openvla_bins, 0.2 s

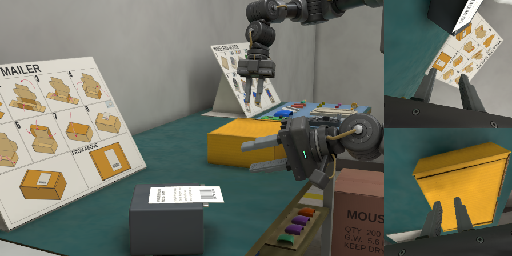R 190 -91 1519, -13 98 -12, 91 7 -40, 22. L 117 57 947, -88 19 43, -37 -84 -39, 40. Base. Camera 379, -1 -98 -20

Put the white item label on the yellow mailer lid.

128 128 128 128 128 128 51 112 136 93 101 121 146 93 128 128 128
